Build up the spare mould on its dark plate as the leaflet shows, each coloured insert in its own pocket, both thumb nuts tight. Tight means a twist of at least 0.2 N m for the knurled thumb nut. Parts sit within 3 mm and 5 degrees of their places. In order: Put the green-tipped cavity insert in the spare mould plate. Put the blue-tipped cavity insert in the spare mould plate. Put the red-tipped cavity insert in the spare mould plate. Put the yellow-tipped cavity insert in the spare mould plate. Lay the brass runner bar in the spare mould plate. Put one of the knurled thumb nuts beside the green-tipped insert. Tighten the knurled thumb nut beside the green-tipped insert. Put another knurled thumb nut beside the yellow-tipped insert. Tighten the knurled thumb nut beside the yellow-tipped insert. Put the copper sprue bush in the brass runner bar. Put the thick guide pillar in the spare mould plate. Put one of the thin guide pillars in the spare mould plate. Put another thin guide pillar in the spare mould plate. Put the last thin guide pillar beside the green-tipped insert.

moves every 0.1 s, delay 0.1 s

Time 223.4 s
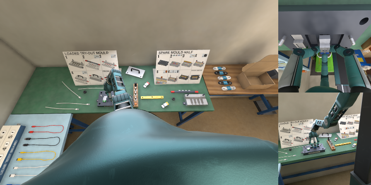C563 R447701339502588452587475457020t500480651i518511652m488507651e480624300

R500505500t501525486i468477475m522491485
R500505500t501525486i468477476m522491486
R500505500t501525486i468477476m522491486
R500505500t501525486i468477476m522491486
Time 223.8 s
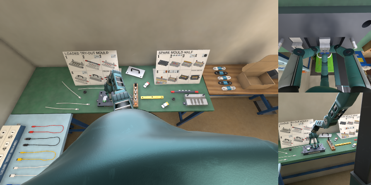C563 R447703339502588452587475457020t500480651i518511652m488507651e480623301

Rt501525486i469477476m522491486
R500499500t501525486i469477476m522491486
Rt501525486i469477476m522491486
Rt501525486i469477475m522491486
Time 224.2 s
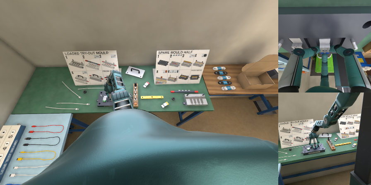C563 R447703339502588452587475457020t500480651i518511652m488507651e480623301

Rt501525486i469477475m522491486
Rt501525486i469477475m522491486
Rt501525486i469477475m521492486
R500500500t501518491i476483485m516494491
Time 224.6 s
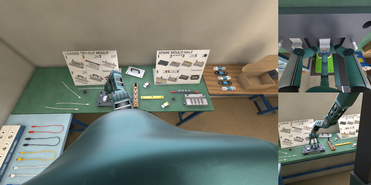C563 R447703339502588452587475457020t500480651i518511652m488507651e480623301

Rt500505498i493494497m505498498
R500499500t500499500i501500500m499500500
Rt500499500m499501500
Rt500499500i501501500m498501500
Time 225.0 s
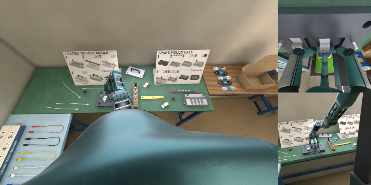C563 R447703339502588452587475457023t500478652i520512653m488507651e480623301

Rt500499499i501501499m497502500
R500500500t500497499i503502499m496502500
R500497500t500497499
R500493500t500498500i502501500
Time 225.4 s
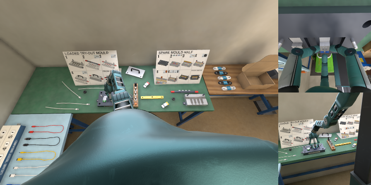C563 R447702339502588452587475457030t500475651i523513652m484509651e480624300

R500489500503500501500t500499501m494503501
R500487499506500501500m494503501
R501488498511500502500t500500501m495503501
R501489498514501503500t500496501i503502501m494504501
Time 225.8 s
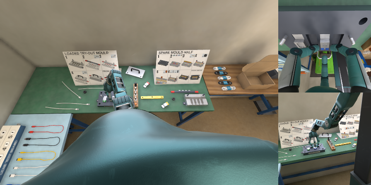C563 R447698339501591458587479456035t500474652i523513652m479512652e482630292

R501491497517501504500t500490500i508505500m490506500
R500492498518501504500t500490500i509505500
R500494498518501504500t500493500m494504500
R500494498517501504500
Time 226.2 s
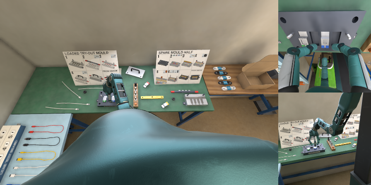C563 R447694339494599484587497451056t500464652i531518652m469518652e487639277

R500494498517500504500
R500493498518500504500
R500493498518501504500
R501493498517501504500
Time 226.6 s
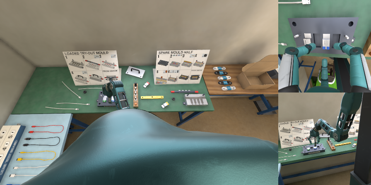C563 R447691339489599509586514452058t500463652i533519652m468518653e491644264

R501493498515501504500
R501494499513501503500
R500495499510500502500
R500496500506500501500
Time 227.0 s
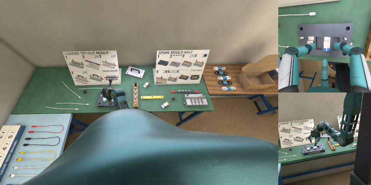C563 R447689339485595526585526454058t500463652i533519652m468518653e494646254

R500498500503500501500
R500500500
hold
hold
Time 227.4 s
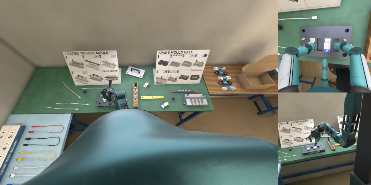C563 R447688339484594530585529455058t500463652i533519652m468518653e495646253

B502500500
B511500501
B526500501
B540500502
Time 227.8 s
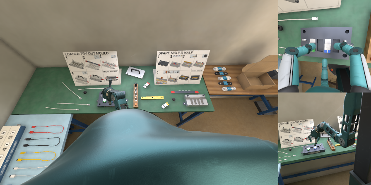C562 R447687341484594531585529456058t500463652i533519652m468518653e495646253

B546500502
B540500502
B525500501
hold
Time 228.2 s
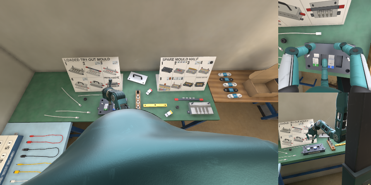C563 R447689337484594529585528455058t500463652i533519652m468518653e496646249

hold
hold
hold
hold
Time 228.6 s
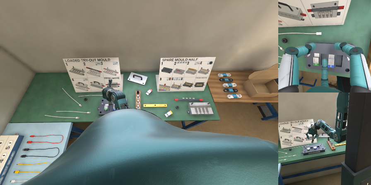C563 R447688340484594531585529456058t500463652i533519652m468518653e494646255

hold
hold
hold
hold
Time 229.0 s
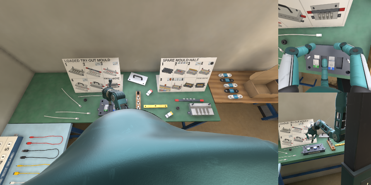C563 R447688339484594530585529455058t500463652i533519652m468518653e495646252

R506499500
R513499505
R524499510499501500500
R533498512499502500500
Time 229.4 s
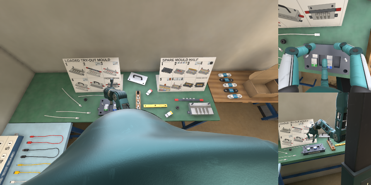C563 R454688341484594530584529455058t500463652i533519652m468518653e496646252

R543496513500503499500
R549495513500504498500
R552495515501505496500
R553496516502506494500
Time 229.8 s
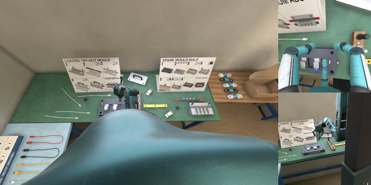C563 R474686347489594531582527450058t500463652i533519652m468518653e497646255

R554496517503507493500
R554496517502507494500
R554496516499506498500
R555497516497505501500
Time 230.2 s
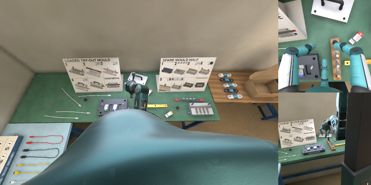C563 R494684353496594534579523444058t500463652i533519652m468518653e500645260

R555500517494504506500
R553505517491503509500
R548511516491502509500
R540518513492502508500
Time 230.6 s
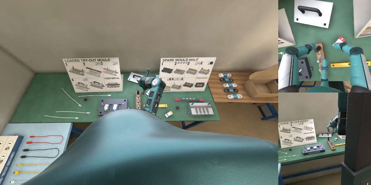C563 R515686360487596524574525438058t500463652i533519652m468518653e510640274

R527523508494502506500
R516525505496501504500
R506523502
R502518501499501500500
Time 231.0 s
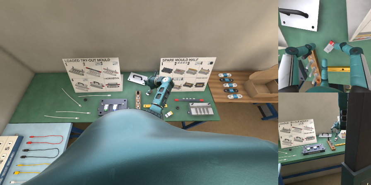C563 R523696362481596518572526435058t500463652i533519652m468518653e517636282

R500512500500501500500
R500508500
hold
R500502500
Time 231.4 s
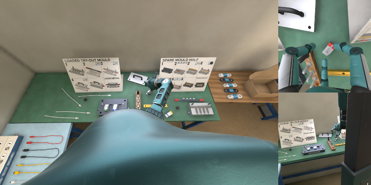C563 R523700362481596518571526435058t500463652i533519652m468518653e517635283

hold
hold
hold
R500506502500502500500
R499512504499505500500
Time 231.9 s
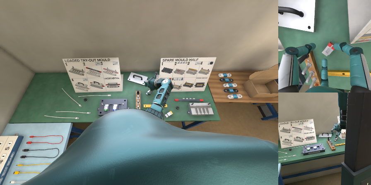C563 R523701362481596518571526434058t500463652i533519652m468518653e517635283

R499514504499505500500
R500513502500504499500
R500511500
R499508500t500502500i498499500m503498500
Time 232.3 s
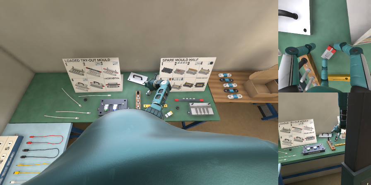C563 R523706363483597518567525430058t500463652i533519652m468518653e517635284

R500504500t500508500i493496500m508496500
R500503500t500511500i490494500m510494500
R500502500500500500500t500511500i490494500m509495500
R500502501t500500499i497498498m503498498
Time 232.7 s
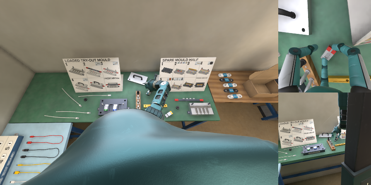C563 R523707364482597518567525430041t500474652i527516653m474515653e517634285

Rt500505497i487493494m513492494
Rt500514492i476486486m525486486
Rt500521490i469482482m531482482
Rt500514493
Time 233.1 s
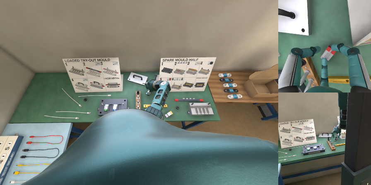C563 R523707363482597518567525430029t500490643i526515651m475514651e517634284

Rt500505498i470483483
R500500500t500499501
R500498500
R500495500
R500491500
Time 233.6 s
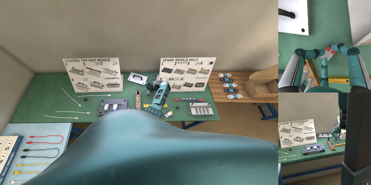C563 R523707363482597518567525430028t500491643i526515651m476514651e517635284

R500488500
R500487500
R500489500
R500492500
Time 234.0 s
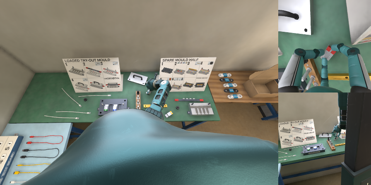C563 R523703363483597519567526430028t500491643i526515651m476514651e516635283

hold
R500498500
hold
hold
hold
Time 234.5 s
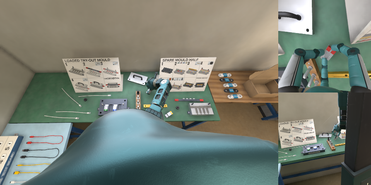C563 R523702363482597519567525430028t500491643i526515651m476514651e516636282

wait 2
R500495500500498500500
R499490500501495498500
R497484501503488496500
R493483500505481494500
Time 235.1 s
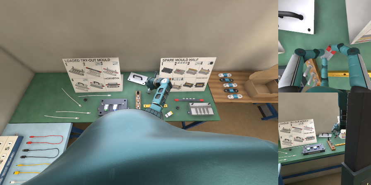C563 R522697364484597519575525439028t500491643i526515651m476514651e516636283

R490483501506478493500
R487486501506478492500
R486489502506478492500
R485492502506478492500
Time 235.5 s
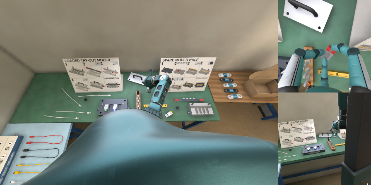C563 R517692364488596524593519468028t500491643i526515651m476514651e515635284

R485493502507478492500
R485495501507478492500
R486496501506478492500
R486496501506479491500
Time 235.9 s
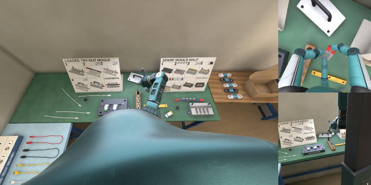C563 R511691365491595530600509500028t500491643i526515651m476514651e512635285

R486496501506479491500
R485498501506479490500
R486498501506478490500
R486498501506479490500
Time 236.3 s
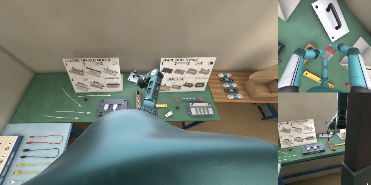C563 R505690366494593536595494530028t500491643i526515651m476514651e509635286

R486498501506479490500
R486498501505479489500
R486498501505479489500
R486498501505479489500
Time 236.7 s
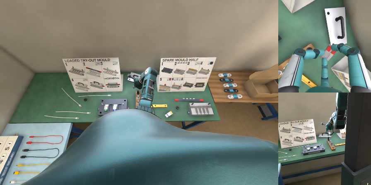C563 R500689367497591542580477555028t500491643i526515651m476514651e505635287

R486499500505479489500
R486499500505479488500
R485499499504480488500
R485499498504480488500
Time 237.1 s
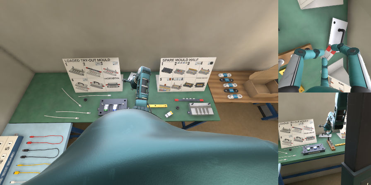C563 R494689367498588547556462574028t500491643i526515651m476514651e501635287

R486499498504480488500
R486499498504479487500
R486499497503480487500
R485499497503480487500
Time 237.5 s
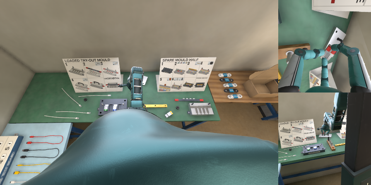C563 R488689366499586551524451583028t500491643i526515651m476514651e496636286

R485499497502480487500
R485499496502480487500
R486498495501480487500
R486499494501480486500
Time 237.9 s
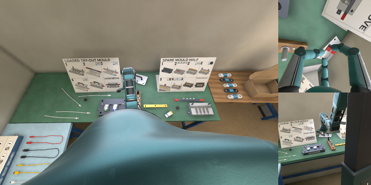C563 R482689364500585553490447584028t500491643i526515651m476514651e492637284

R485499494500480486500
R484499494500480487500
R485498493500480487500
R485499492500480487500
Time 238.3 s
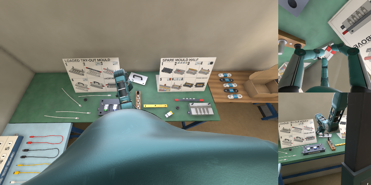C563 R476689362501585553457453577028t500491643i526515651m476514651e487637282

R485499491500480487500
R485499491500479487500
R485499490500479487500
R485499489500480487500
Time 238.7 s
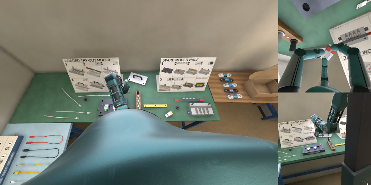C563 R470689358501585553428464560028t500491643i526515651m476514651e484638279

R484499488499480487500
R484499488497480487500
R485499488495481487500
R485499488494481487500
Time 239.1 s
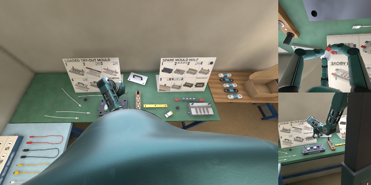C563 R463689353503587549409482538028t500491643i526515651m476514651e480639275

R484499487494481487500
R483500485494480488500
R483500484493480488500
R483500484492481489500
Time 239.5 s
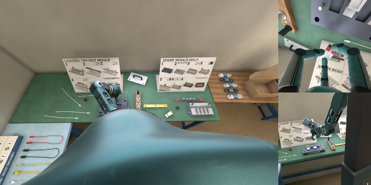C563 R457689348505591542401499515028t500491643i526515651m476514651e477639273

R482500485490482489500
R482502485488483489500
R481503485486484489500
R481505484485485489500
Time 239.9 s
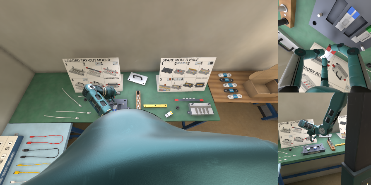C563 R450690341511595528402515489028t500491643i526515651m476514651e471637274

R482508485484486489500
R485512487484488489500
R490514493488491492500
R495514497494495496500
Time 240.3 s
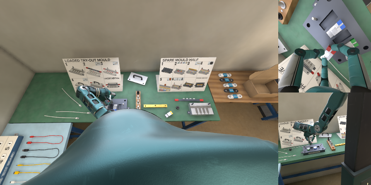C563 R444695336523597511409525468028t500491643i526515651m476514651e462631279

R499511499498498499500
R500507500
R501503500
R501501500
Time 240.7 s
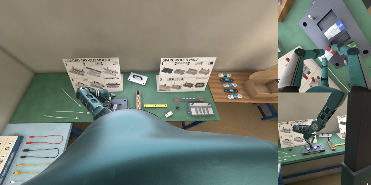C563 R444698336523597510409525466028t500491643i526515651m476514651e461629280

hold
hold
hold
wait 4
R500501499
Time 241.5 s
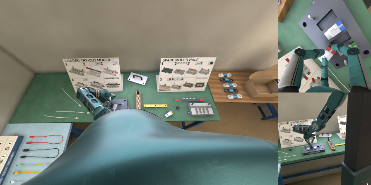C563 R444699336523597510409525466028t500491643i526515651m476514651e461630280

R500503499
R500504499499499500500
R500503499
hold
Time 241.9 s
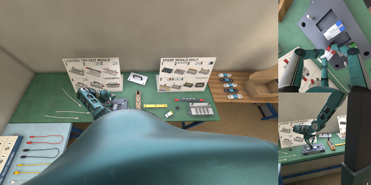C563 R444700335523597509410525465028t500491643i526515651m476514651e461629280

hold
R500501500
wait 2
R500500500t500499501i472484485m527484485
Rt500490505i483490493m517490493
Rt500480508i497498500m502499500
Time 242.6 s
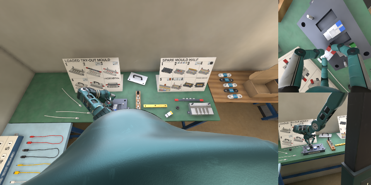C563 R444700335523597509410525465030t500488645i526515651m476514651e461629280

Rt500478507i503502501m495503501
Rt500485504i503502501m495503501
R500500500m495503501
R499497500
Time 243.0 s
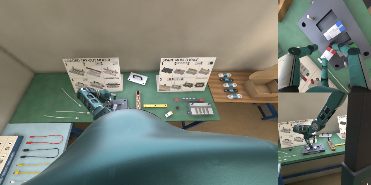C563 R444700335523597509410525465048t500467652i529517653m473516652e460629281

R500493500500500501500m496502501
R500488500499496503500
R502486500498492506500m501500500
R502487500498488510500
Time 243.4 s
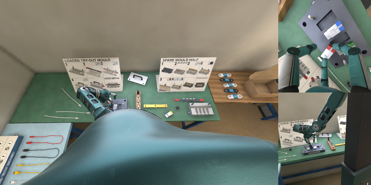C563 R444696335520598509410522462052t500466652i530517653m469518653e465633277

R502489499499486512500t500497500i502501500m499501500
R501491499501485512500t500496500i503502500
R501493499502484512500t500497500
R500494499503483511500
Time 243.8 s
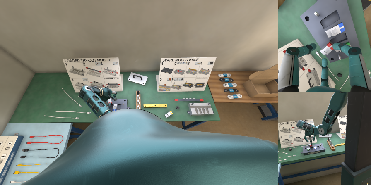C563 R444692335502599511417508445056t500463652i532518653m469518653e474639270

R500493500503483509500
R499493499503482507500
R499493499502481506500
R499494499500481505500
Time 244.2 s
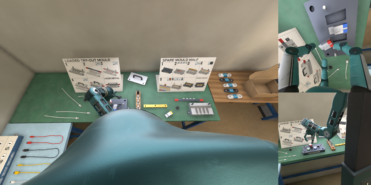C563 R443689335486598513436500423058t500463652i533519653m468518653e482643264

R498494500498481505500
R497494500496482506500
R496495499495482508500
R495496499494483509500
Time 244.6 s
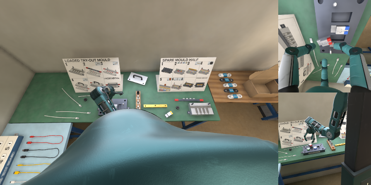C563 R442687334475597503459492409058t500463652i533519653m468518653e485643263

R495497499493485510500
R495498499494486512500
R495500499495486513500
R497505499497489511500
